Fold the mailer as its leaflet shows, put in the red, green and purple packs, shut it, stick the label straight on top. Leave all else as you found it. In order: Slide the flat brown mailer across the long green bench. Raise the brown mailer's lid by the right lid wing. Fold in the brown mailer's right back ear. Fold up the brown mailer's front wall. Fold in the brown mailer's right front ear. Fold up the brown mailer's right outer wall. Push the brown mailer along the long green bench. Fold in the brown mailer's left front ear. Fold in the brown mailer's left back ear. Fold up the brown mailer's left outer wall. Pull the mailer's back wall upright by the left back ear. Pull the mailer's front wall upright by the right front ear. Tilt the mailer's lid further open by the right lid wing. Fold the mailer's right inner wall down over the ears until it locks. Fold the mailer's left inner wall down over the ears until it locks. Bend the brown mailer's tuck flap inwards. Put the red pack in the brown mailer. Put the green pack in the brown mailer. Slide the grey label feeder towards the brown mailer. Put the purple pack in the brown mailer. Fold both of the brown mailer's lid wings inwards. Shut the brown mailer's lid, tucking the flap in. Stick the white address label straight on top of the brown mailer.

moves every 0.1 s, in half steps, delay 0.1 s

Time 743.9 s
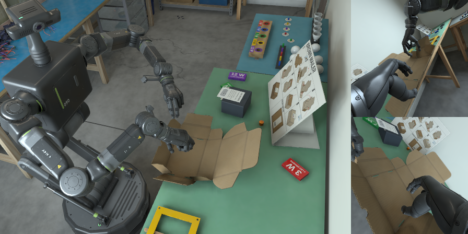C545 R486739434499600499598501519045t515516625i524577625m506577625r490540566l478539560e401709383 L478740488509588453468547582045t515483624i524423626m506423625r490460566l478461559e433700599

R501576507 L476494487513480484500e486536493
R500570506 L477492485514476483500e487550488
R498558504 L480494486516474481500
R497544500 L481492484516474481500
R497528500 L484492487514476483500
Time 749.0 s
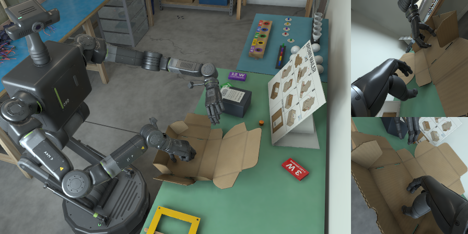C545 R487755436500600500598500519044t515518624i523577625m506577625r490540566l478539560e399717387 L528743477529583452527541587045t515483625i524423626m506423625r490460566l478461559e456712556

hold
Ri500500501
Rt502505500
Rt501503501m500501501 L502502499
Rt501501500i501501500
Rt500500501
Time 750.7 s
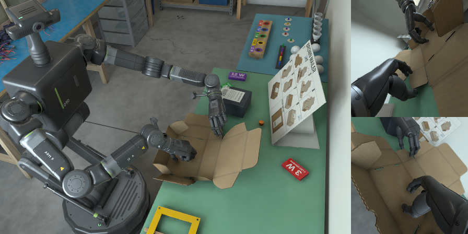C545 R487755437501600500598499519041t516521623i524576625m507577625r490540566l478539560e399717387 L530752468530584454527539588047t515486625i524423626m506423625r490460566l478461559e457713544

Rt496488501 L462454464521492498500t500495500e507478539
L457450455524490498500t501490500e512466529
R489526493t497487501i500502500 L457458442524490498500t502487500
Rt497486501 L462472430524490498500t506486500
L468488428524490498500t506488499
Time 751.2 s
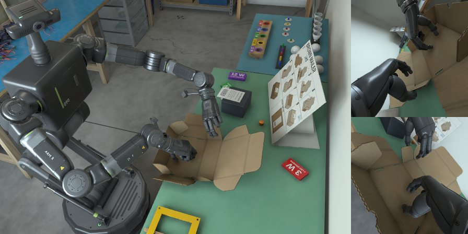C545 R487755437501600500598499518042t516520624i523577625m506578625r490540566l478539560e399717387 L523743460534590472521522595047t512485624i524423626m506423625r490460566l478461559e459707550

Rt496484501i501500500m500502501 L477500430521490498500
Rt496483501 L484510438517492499500t503496499
Ri500499500 L490514451512496498500t502498500
Rt495482500m500502501 L494508468507498499500t501499500
Rt495482500 L496500493502500499500t501500500
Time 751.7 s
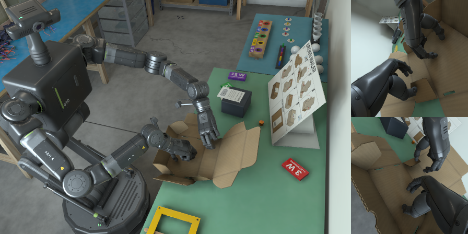C545 R487755437500600500598499518042t516520624i524577625m506577625r490540566l478539560e399717387 L519744446537592487515508599041t517480624i524423626m506423625r490460566l478461559e462703539

Rt495481500 L499490511497500500500
L503484534491502502500t500501500
Rt499496500i500499500m500499500 L508482546488504502500t499501500
Rt501512499i500495500m500494499r500500498l501500498 L511488553486506502500
Rt503526496i499490498m499489497r500500497l501500497 L511492551486508502500t499502500
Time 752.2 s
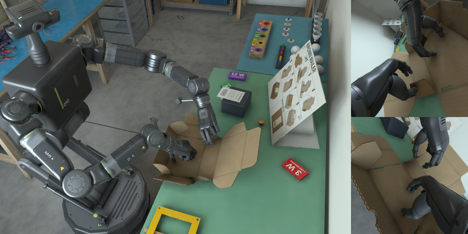C545 R487755437500600500598500519052t513511624i524577625m507578625r490540566l478539560e399717387 L520742452536591482516512598042t517480624i524423626m506423625r490460566l478461559e462703543

Rt504539490i498483496m499483495 L509494545486506502500t499502500
Rr500500497l501500497 L505486540488506502500t499502500e493504538
Rt501497501i501507502m500508503r500500499l500500499 L497472537491504502500e495494544
Rt499476506i502516504m501514504r500500502l500500503 L485456539493502504500e494488549
Ri502521505m501515504r500500502 L469450547491502511500e488490557
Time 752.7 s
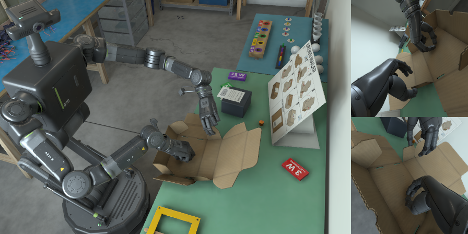C545 R487756436501600500598499519010t516538620i522561621m506565622r490540562l479539556e398718387 L521738461534590472521522595044t515483624i524423626m506423625r490460566l478461559e460705552

Rt498479504i502522503m501512503r500500502 L460456560487502519500
Rt498481503i502519502m500509502r500500502 L454468576484504527500
Rt498481502i502516501 L450478584479504534500
Rt499480502 L450482590479504537500
Rt499481501i500503500m500503501 L450488590479504537500
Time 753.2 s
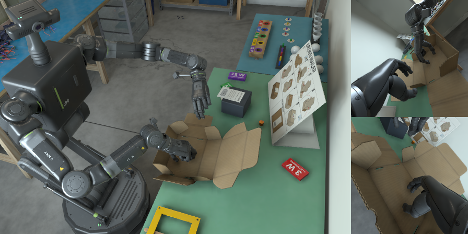C545 R487755436501600500598499519046t515522623i525587626m506579625r490540566l479539560e398717387 L510729477517590459517538591044t515483624i524423626m506423625r490460566l478461559e455705568

Rt500482501i499493500 L453496590482504534500
Ri499490500m500501501 L459514587484504527500
Rt500486500i499490499 L472538584490502519500e457508552
Ri499493499m500500501 L481558579493500511500e462508542
Rt500491500 L490564566
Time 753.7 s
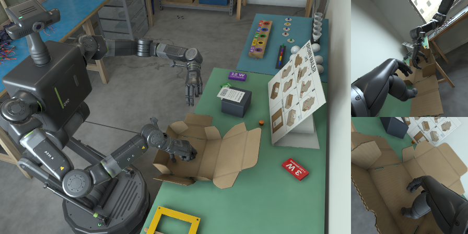C545 R487755437501600500598499519053t515511624i524578625m506580625r490540566l479539560e399717387 L500733498497585448509552585044t515483624i524423626m506423625r490460566l478461559e444708584

Rt500494500i500499500m500499501 L493556551500500503500
Rt500497501 L496534527
Rt500500501i500501501m500498501
Rt501502501m500497501 L500500500
Rt501504500
Rt501505500m500496501
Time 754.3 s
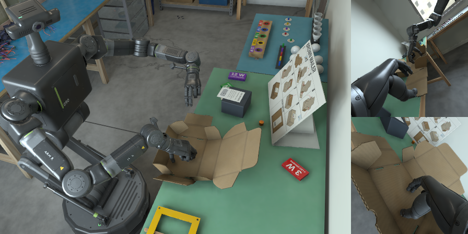C545 R487755436501600500598499519055t515508625i524577626m506580626r490540566l479539560e399717387 L499742507495585447508553584045t515483624i524423626m506423625r490460566l478461559e439710588

Rt501507500 L500516497
Rt501509500m500494500 L500538497
Rt501510500 L499560496
Rt501512500m500493500 L500568494
Rt501513499m500493499 L498562486
Rt501514499m500492499 L494548474
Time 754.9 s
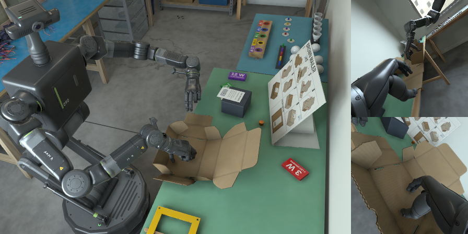C545 R487755436501600500598499519054t515509625i523577626m506580626r490540566l479539560e398717387 L499751507495585447508553584045t515483624i524423626m506423625r490460566l478461559e439714585

Rt501515499 L492520465
Rt501516499m500499500 L490492461e506498498
Rt501516498m500503500 L493460464502500499500e510482505
Rt502517498i500497499m500504500 L496438467504500499500e513472510
Rt502516498 L497424463507500499500
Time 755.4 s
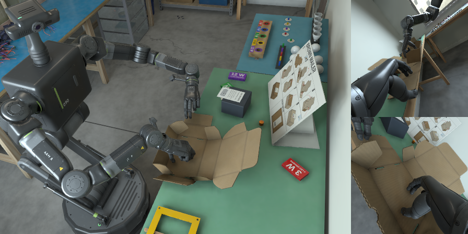C545 R486755436500600500598500519048t514514625i523579626m506574625r490540566l479539560e398717387 L497754500495585448508553585049t515487624i524423626m506423625r490460566l478461559e439716583

Ri501497500 L497424456512502498500t500493500
Rt502509499m500502500 L494426447514500498500t500491500
Rt501506500m500502501 L495432441516500500500t500491500
Rt500503500m500502501 L493436436516500500500
Rt500500501 L490444432513500500500t500494500
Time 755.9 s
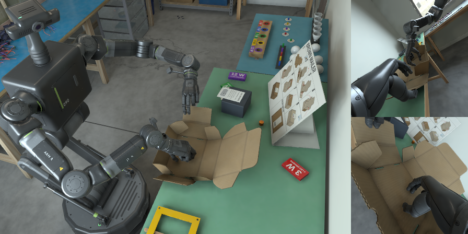C545 R487755436501600500598499518037t516525623i524577625m506576625r490540566l479539560e398717387 L496738491496590456509544589047t515485624i524423626m506423625r490460566l478461559e445708583

Rt500498501i500497500 L485452426510500499500t499494500
Rt500496501m500502501 L482462423t498495500e531484463
Rt499494501 L480472420
Rt499493501 L478480419t497498500
Rt499492502m500503501 L478490419t497500500
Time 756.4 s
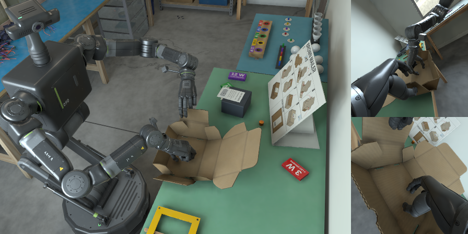C545 R487755436501600500598499518036t516525623i524577625m506576625r490540566l479539560e398717387 L492727475496593463509537592042t517480624i524423626m506423625r490460566l478461559e452704574

Rt499490502 L479498423t497501500
Rt499489502 L484502440t497501500
Rt499487502 L492504465t497502500
Rt498486501i499500500m500504501 L501500502
Rt498485501 L511500535t497501500
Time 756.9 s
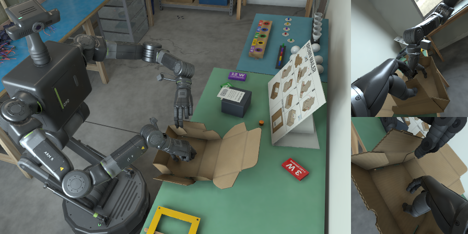C545 R487755436501600500598499519036t516524624i524575625m506576625r490540566l479539560e399717387 L488726460496593463509537592043t516482625i524423626m506423625r490460566l478461559e456705565

Rt498483501 L520500561
Rt498482501i500501500m501504501 L524500574e482490547
Rt498481501i500502500 L523506577t498501499
Rt498480501m501504501 L522514576497500500500t499501499
Rt498481501i500502501 L520514570494500500500
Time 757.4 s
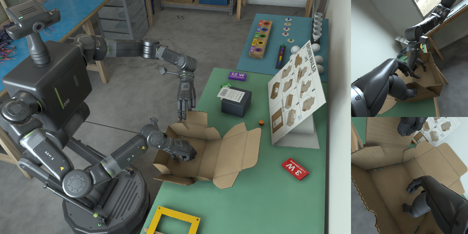C545 R487755437501600500598499518040t515521624i523575625m506577625r490540566l479539560e399717387 L492726474497593462509538592045t513483625i524423626m506423625r490460566l478461559e453704574

Ri500501500 L519502563494500500500t502500500
Rt498486500m500503501 L514482551
Rt499489500 L511462535498500501500
Rt499492500 L504464517
Rt500496500m500502501 L502478506
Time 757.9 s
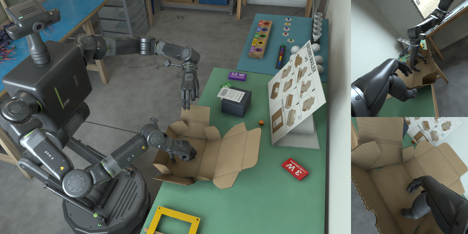C545 R487755437500600500598500518054t514508625i523577625m507578625r490540566l479539560e399717387 L496725488497591459509541591045t514484624i524423626m506423625r490460566l478461559e448703581

Rt500499500i501500500
Rt501503500
Rt501505500m499501501
Rt501507500m499500501
Rt502509500
Rt502511500m500499501 L500498497
Rt502513500m500498501
Rt503515500i500499501
Rt503517500
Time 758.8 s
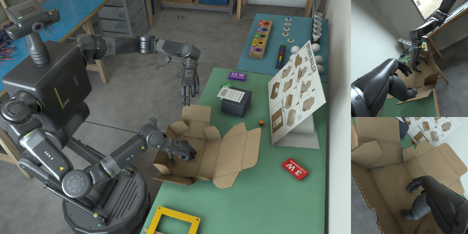C545 R487755436501600500598499519057t513507624i524577625m506580625r490540566l479539560e398717387 L496722489496591459508541591045t514483624i524423626m506423625r490460566l478461559e449702581

Rt503518499m500496501
Rt503516499i499499500 L502500496
Rt503515499m500495501 L505502503500504500500
Rm499495500 L519510523500510500500
Rt502510499 L537520547500516500500
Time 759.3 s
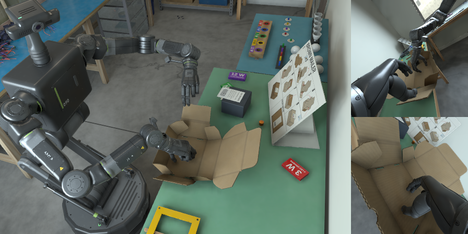C545 R487755436501600500598499519045t515518624i524577626m506579626r490540566l479539560e398717387 L496722489496591459509541591045t514483624i524423626m506423625r490460566l478461559e449702581

Rm499494500 L551532570498522501500e516496479
Rt501505499 L556540581498522501500
Rt500502500 L549548582500518500500
Rt500500499i501501500m500497500 L535554572500512500500
Rt500498500i501502499m501498500 L519562544
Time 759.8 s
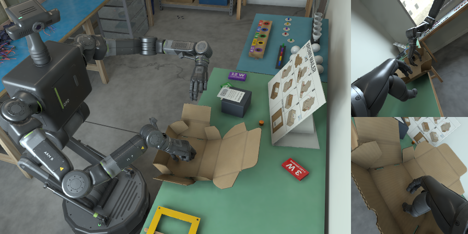C545 R487755437502600500598498519036t516525624i523575626m506576626r490540566l479539560e398717387 L507730505489590459522543588045t514483624i524423626m506423625r490460566l478461559e452702576

Rt499497501 L506564513
Rt499496501 L493556477
Rt498494501i500501500m500499500 L484540450
Rt498493501 L477524430
Rt498491502i500500501 L474514420
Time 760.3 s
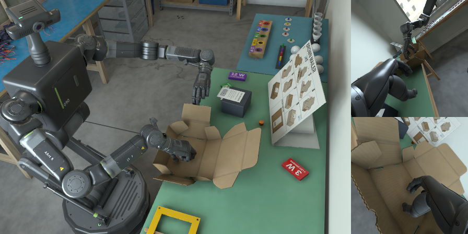C545 R487755436501600500598499519037t517524623i524577625m506575625r490540566l479539560e398717387 L508743507488590459525543587045t514483624i524423626m506423625r490460566l478461559e452707572

Rt497490502m500500501 L473506415e501512483
Rt497489502 L473506415e504510481
Rt497487501 L476504419500502500500
Rt496486501i499500500m501501500 L477502423
Rt496485501m501502500 L479498432500504500500
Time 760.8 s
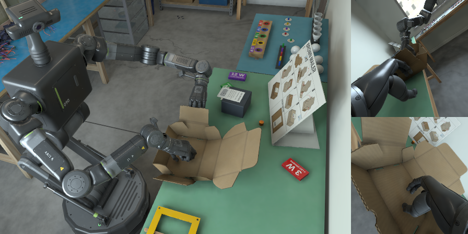C545 R487755437501600500598499519037t517523624i524577626m506575625r490540566l479539560e398717387 L502746488488591459525542587045t514483624i524423626m506423625r490460566l478461559e453711568

Rt496484501 L481496440502504499500m500499500
Rt496483501m500503501 L483498449503504497500
Rt496482501 L484500453506502498500
Rt496480501i501501500 L486502459506500498500m500497501
Rt496481501 L487504463506500498500
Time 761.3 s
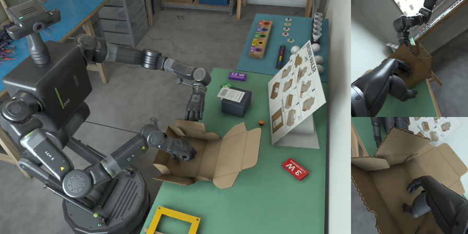C545 R487755437501600500598499519040t515521624i523576625m507576625r490540566l479539560e399717387 L498746475488591461527541587044t514483624i524423626m506426624r490460566l478461559e454712561

Rt497483500 L490506472m500494502
Rt498485500m500503500 L494504484m500494501
Rt499488500 L499502498i500497500m501493501
Rt500492500 L503498513498502501500
Rt500495500 L509494529494502502500i500496500m501494501e497494518
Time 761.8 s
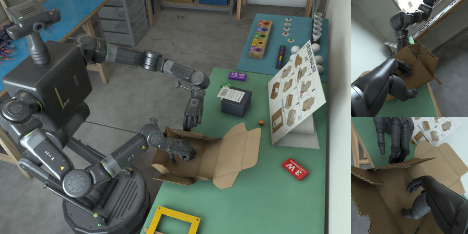C545 R487755437500600500598500519053t513509625i524577625m507577625r490540566l479539560e399717387 L497747470489592463528539588043t515483624i524425625m506425625r490460566l478461559e455713559

Rt501499500 L513494544493500504500i500498500
Rt502502500i499499500m499501501 L516498552494500502500i500501500m500497500
Rt502504501 L516506552496500501500i500501500
Rt503506501i499498500 L516510547m500500499
Rt503509501 L516510544498500501500m500501500
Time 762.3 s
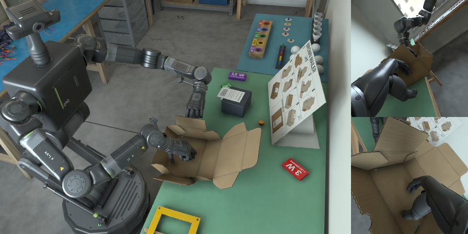C545 R487755437501600500598499519057t512506624i524578625m506578625r490540566l479539560e399717387 L499746480487590459528543586048t515483624i524423625m507419626r490460566l478461559e454712563

Rt504510500 L515498542m500502500
Rt504512500m500499501 L513488544m500503500
Rt504513500i500498501 L513476544
Rt503514499 L513474537
Rt503514499 L507480520
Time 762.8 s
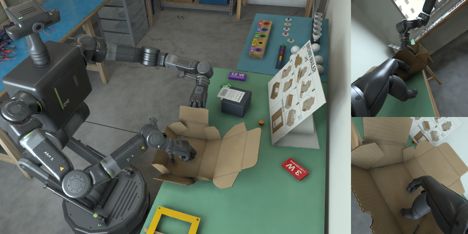C545 R487755436500600500598500519053t514510625i523577625m506578625r490540566l479539560e399717387 L503746490486590458527544585046t515483624i524423625m507422625r490460566l478461559e453711567

Rt503513499i500499500m500498501
Rt502512499
hold
Rm500498500 Li500501500m500501500
Ri500500499 L501480504504498499500t500494500i500506500m500505500
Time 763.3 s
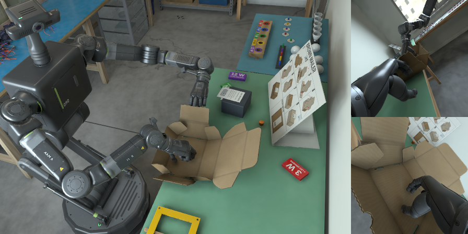C545 R487755436501600500598499519042t516519624i523576626m506578626r490540566l479539560e398717387 L504743493486590458527544585046t515483624i524423625m507423625r490460566l478461559e453709568

Rt500505500 L503452513509494498500t500490500i500505500e501470526
Rt500503500 L504418523512492495500t500496500i500505500m500505500
Rt499501500i500501500 L505400527516490494500t500497500i500505500m500505500
L502394514520490493500i500502500m500502500
Rt499499501 L498398491526490494500t501488498i499505499m499505498r500500499l501500499
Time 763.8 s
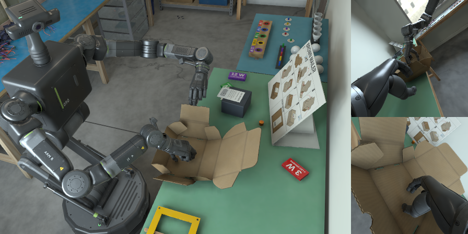C545 R487755436501600500598499519040t517522624i523576625m506577625r490540566l479539560e398717387 L504733497490592463525539589033t515477624i524429625m507428625r490460566l478461559e453703574

Rt499498501 L488418452527494495500t500499500i500502500m500502500r500499500l501500500
Rt498497501 L482442420527496495500t501494499i500504500m500505499r500500499e535456455
Rt498496501m500498500 L473468394525500495500t500504501i500498501m500499501r500500501e536468438
Rt498495501 L470488384522500495500i500499501e534476429
Rt497495501 L478508390518500493500t500503501i500499500m500498501
